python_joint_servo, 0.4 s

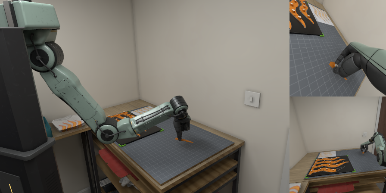R joints 63 25 87 35 -93 -59, 455 -452 82, 3 -1 -100, 100 6 3, 2, tips 19 41 148, 22 71 150, 8 53 82, -13 49 73. Torso joints 695. Base. Camera -531 -688 628, 88 38 -29, 38 -92 -7
arm.servo_j([1.093, 0.439, 1.511, 0.606, -1.622, -1.024])
arm.gripper.move(0.002)
arm.move_thumb(0.019, 0.041, 0.148)
arm.move_index(0.022, 0.071, 0.150)
arm.move_middle(0.008, 0.053, 0.082)
arm.move_ring(-0.013, 0.049, 0.073)
torso.move(0.695)
base.move(0.000, 0.000, 0.000)

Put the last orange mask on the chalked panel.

arm.servo_j([0.953, 0.219, 1.841, 0.566, -1.657, -0.862])
arm.gripper.move(0.000)
arm.move_thumb(0.020, 0.043, 0.148)
arm.move_index(0.022, 0.068, 0.149)
